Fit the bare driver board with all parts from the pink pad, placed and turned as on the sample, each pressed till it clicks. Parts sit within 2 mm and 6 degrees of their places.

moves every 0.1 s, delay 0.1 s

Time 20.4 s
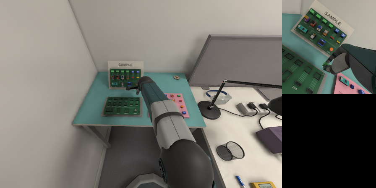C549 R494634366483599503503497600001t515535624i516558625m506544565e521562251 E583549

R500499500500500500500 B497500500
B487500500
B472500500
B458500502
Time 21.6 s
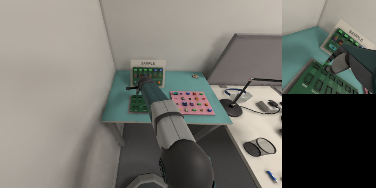C549 R494634366484599503503497600001t515535624i516558625m506544565e523562251 E583549

hold
hold
hold
R499500499
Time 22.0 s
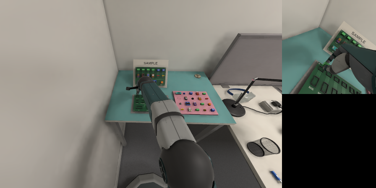C549 R494634366483599503503497600001t515535624i516558625m506544565e521562251 E583549

hold
hold
hold
hold
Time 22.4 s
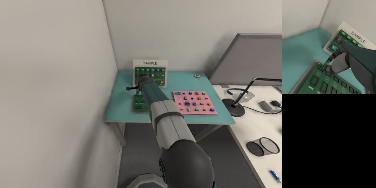C549 R494634366483599503503497600001t515535624i516558625m506544565e521562251 E583549

R499504500499499499500
R498509501498499499500
R499512501498499499500
R500510500
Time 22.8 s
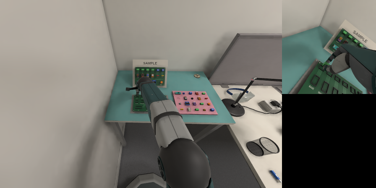C549 R494637366484599501502499600001t515535624i516558625m506544565e521563252 E583549

R500506500
R500503500
R500501500
hold
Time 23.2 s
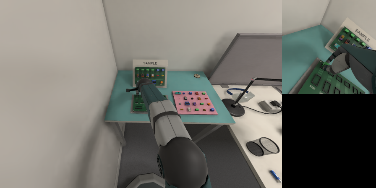C549 R494639366485599501502499600001t515535624i516558625m506544565e520564253 E583549

hold
hold
R499504499501500501500
R499507499503500501500
R499507499
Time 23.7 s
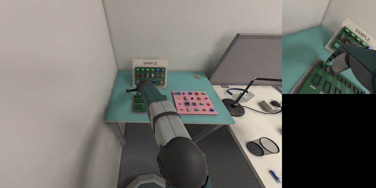C549 R493640366484599502502498600001t515535624i516558625m506544565e520564253 E583549

R500504500
hold
hold
Rt500505499i501495499
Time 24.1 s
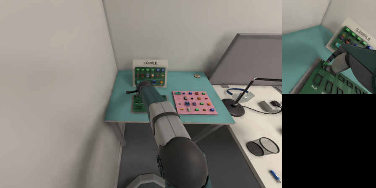C549 R493642366484599504502497600001t516535624i516558625m506544565e520564253 E583549

R500501500t500502500i500498500
Rt500499500i500501500
Rt500497500i499503500
Rt500495499i499505499
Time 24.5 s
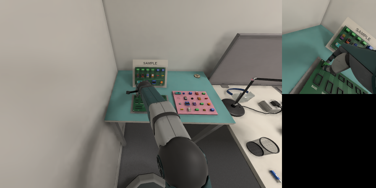C549 R493642366484599504502497600003t515534625i516559626m506544564e520564253 E583549

hold
R500500499t500498500m500500502
Ri500502500m500499505
R500498500
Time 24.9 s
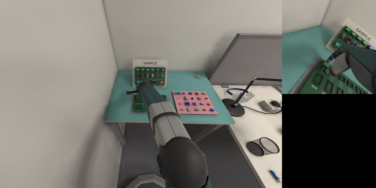C549 R493642366484599504502497600009t515530624i515563625m506544566e520564253 E583549

R500492500m500500502
R500487498m500500502
R500489492498501501500m500500502
R500494486496502501500m500500502
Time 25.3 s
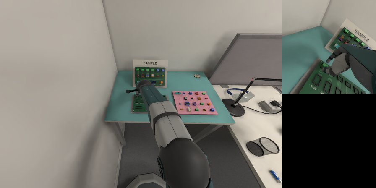C549 R493639366484599503502497600009t515530624i515564625m506543570e521563252 E583549

R500498489497502501500m500500502
Rm500500502
Rm500500502
Rm500500502
R500500500
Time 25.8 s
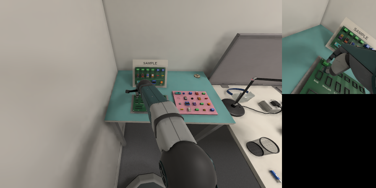C549 R493638362483598500504500600009t515530624i515564625m507543572e521560250 E583549

Rm500501502
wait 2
R500503499
R499506498
R499511497
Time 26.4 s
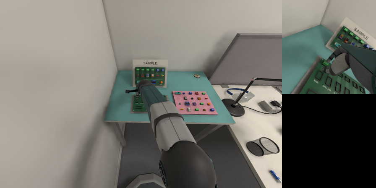C549 R493638362483598500504500600010t515530624i515564625m507544575e521560250 E583549

R500516497
R500519497i500500501
R499520497
hold
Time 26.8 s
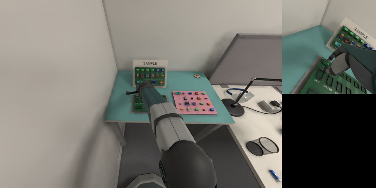C549 R493640363482598503504498600009t515530624i516563624m507544575e521560251 E583549

R499519497
R498509498i499502501
R498497499
R498488500i499502501
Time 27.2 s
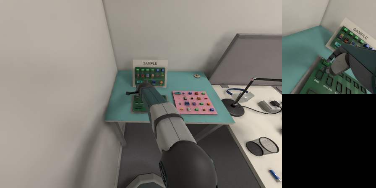C549 R493640363482598503504498600009t515530624i516563625m507544575e521560250 E583549

R499482500
R500486499i500499500
hold
R500499500
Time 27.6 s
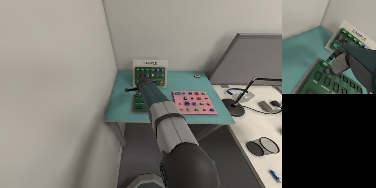C549 R493634362483598501504500600010t515530624i515565626m507544575e521559249 E583549

hold
hold
hold
B503500500
B511500500
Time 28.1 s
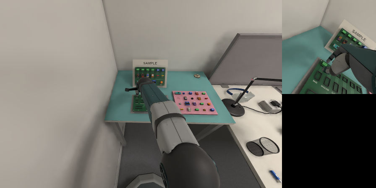C549 R493634362483598500504500600010t515530624i515564626m507544575e521559249 E583549

B524500500
B537500500
B548500500
B556500500
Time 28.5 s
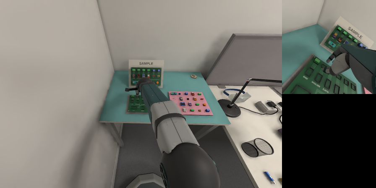C549 R493634362483598500504500600010t515530624i515564626m507544575e519559249 E583549

B562500500
B565500500
B566500500
B564500500
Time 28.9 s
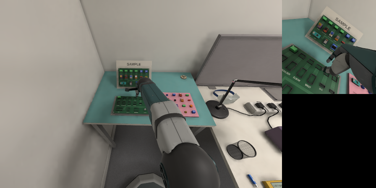C549 R493634362483598500504500600010t515530624i515564626m507544575e517559249 E583549

B559500501
B551500501
B541500500
B530500500
